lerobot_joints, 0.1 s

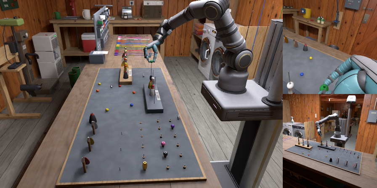R joints -11 29 -59 105 76 79 -69, 459 -118 195, -6 55 -83, 100 9 -1, 5, tips 13 25 104, 13 49 105, 5 37 60. Torso joints 581. Base. Camera 572 907 535, -5 -88 -46, -100 6 0
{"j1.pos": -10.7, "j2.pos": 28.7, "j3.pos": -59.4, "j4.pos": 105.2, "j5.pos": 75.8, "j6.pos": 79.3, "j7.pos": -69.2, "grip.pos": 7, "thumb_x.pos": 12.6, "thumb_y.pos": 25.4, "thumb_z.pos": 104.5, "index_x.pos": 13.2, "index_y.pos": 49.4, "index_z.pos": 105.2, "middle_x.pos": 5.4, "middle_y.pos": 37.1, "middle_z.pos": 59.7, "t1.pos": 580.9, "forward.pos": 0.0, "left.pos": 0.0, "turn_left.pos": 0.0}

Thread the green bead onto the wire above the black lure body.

{"j1.pos": -10.3, "j2.pos": 29.2, "j3.pos": -59.1, "j4.pos": 105.5, "j5.pos": 76.2, "j6.pos": 79.2, "j7.pos": -69.9, "grip.pos": 0, "thumb_x.pos": 13.7, "thumb_y.pos": 29.4, "thumb_z.pos": 103.5, "index_x.pos": 14.0, "index_y.pos": 46.1, "index_z.pos": 104.1, "middle_x.pos": 5.3, "middle_y.pos": 37.0, "middle_z.pos": 59.5, "t1.pos": 580.9, "forward.pos": 0.0, "left.pos": -0.1, "turn_left.pos": 0.0}
